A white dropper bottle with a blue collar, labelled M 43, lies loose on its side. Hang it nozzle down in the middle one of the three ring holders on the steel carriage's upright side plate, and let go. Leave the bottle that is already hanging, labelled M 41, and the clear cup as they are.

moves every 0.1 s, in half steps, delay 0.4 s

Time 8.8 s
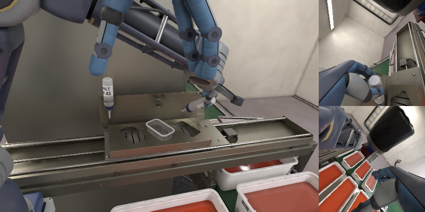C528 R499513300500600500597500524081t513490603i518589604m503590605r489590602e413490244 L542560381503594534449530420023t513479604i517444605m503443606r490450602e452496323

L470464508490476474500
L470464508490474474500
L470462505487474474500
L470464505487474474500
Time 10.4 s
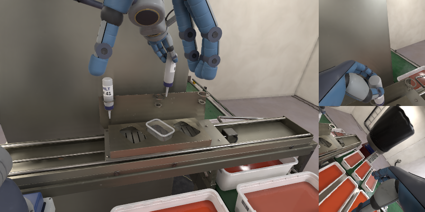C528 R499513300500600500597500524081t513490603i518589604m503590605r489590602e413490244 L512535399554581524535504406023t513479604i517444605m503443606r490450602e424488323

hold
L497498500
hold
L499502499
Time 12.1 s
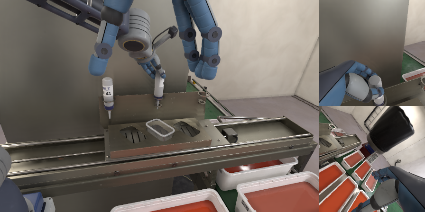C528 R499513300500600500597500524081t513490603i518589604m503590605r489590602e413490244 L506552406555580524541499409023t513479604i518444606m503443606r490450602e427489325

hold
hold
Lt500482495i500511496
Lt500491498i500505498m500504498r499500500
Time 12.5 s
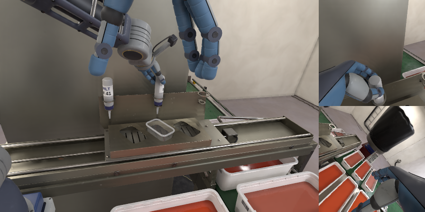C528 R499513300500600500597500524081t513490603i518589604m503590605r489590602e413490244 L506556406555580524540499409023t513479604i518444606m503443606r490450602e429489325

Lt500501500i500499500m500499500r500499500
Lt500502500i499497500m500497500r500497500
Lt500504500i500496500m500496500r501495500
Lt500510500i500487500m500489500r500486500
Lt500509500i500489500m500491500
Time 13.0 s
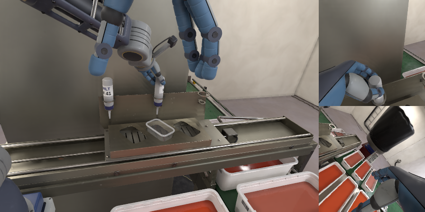C528 R499513300500600500597500524081t513490603i518589604m503590605r489590602e413490244 L506557406555580524541499409023t513480604i518445605m503443606r490450602e429489325

Lt500506500r500489500
Li500498500r500493500
hold
hold
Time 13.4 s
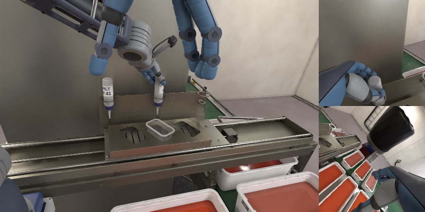C528 R499513300500600500597500524081t513490603i518589604m503590605r489590602e413490244 L506557406555580524541499409034t513485604i518438605m503437606r490443602e429489325

L492488497t500511500i500489500m501488500r500487500
L483474493t500509500i500492500m501492500r500493500
L477458486t500510500i500490500m500490500r500490500
L470448478t500513499i500488499m500487500r500489500
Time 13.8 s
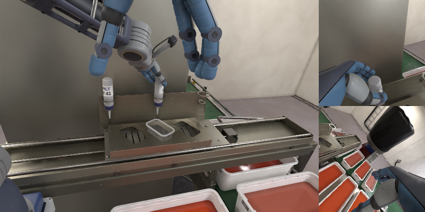C528 R499513300500600500597500524081t513490603i518589604m503590605r489590602e413490244 L506557406555580524541499409047t512490604i518431605m503431606r490432602e429489325

L468442467
L469440453i500494498m500492499r500493500
L471444446r500496500
L473450449
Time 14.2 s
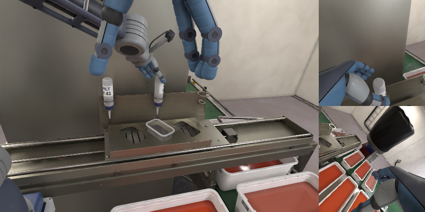C528 R499513300500600500597500524081t513490603i518589604m503590605r489590602e413490244 L503552405555580524541499409065t512500604i518422606m504422606r490422602e424488324

L480458459
L483468469
L488480481
L495490491
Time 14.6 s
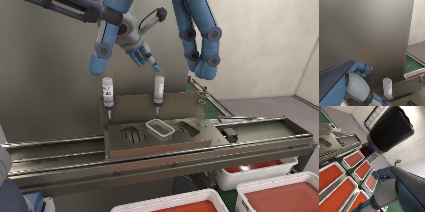C528 R499513300500600500597500524081t513490603i518589604m503590605r489590602e413490244 L497540396555580524541499409081t512510603i518414605m503410605r489411603e411488320

Li500496499
hold
hold
hold
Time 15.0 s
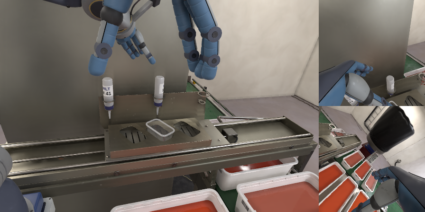C528 R499513300500600500597500524081t513490603i518589604m503590605r489590602e413490244 L494533389555580524541499409081t512510603i518415605m503410605r489410603e404488319

hold
hold
hold
hold
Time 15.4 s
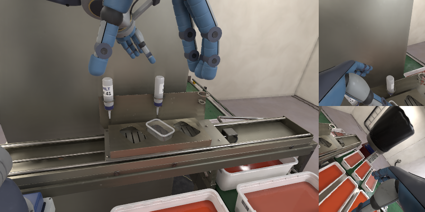C528 R499513300500600500597500524081t513490603i518589604m503590605r489590602e413490244 L494533389555580524541499409081t512510603i518412605m503410605r489410603e403489319

hold
hold
hold
hold
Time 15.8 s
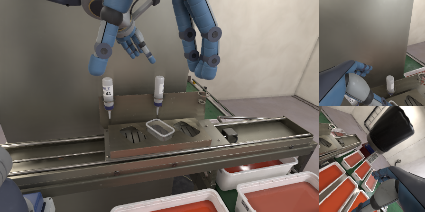C528 R499513300500600500597500524081t513490603i518589604m503590605r489590602e413490244 L494533389555580524541499409081t512510603i518412604m503410605r489410603e403488319

hold
hold
hold
hold
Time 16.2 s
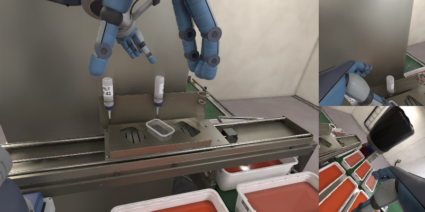C528 R499513300500600500597500524081t513490603i518589604m503590605r489590602e413490244 L494533389555580524541499409081t512510603i518412604m503410605r489410603e403488319

done
